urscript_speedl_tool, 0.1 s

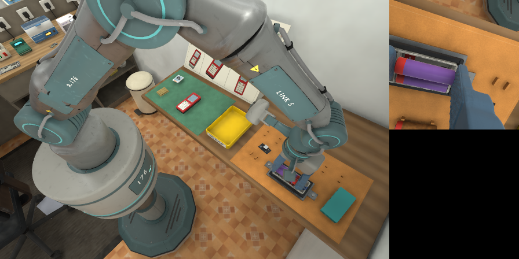R 189 580 248, -9 99 8, -71 -12 69, 63. Base. Camera 627, -9 81 58, 99 11 0

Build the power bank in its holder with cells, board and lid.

speedl(in_tool([-0.004, -0.008, 0.039, 0.00, 0.00, 0.00]), a=5)
rq_move(113)
set_base([0.000, 0.000, 0.00])
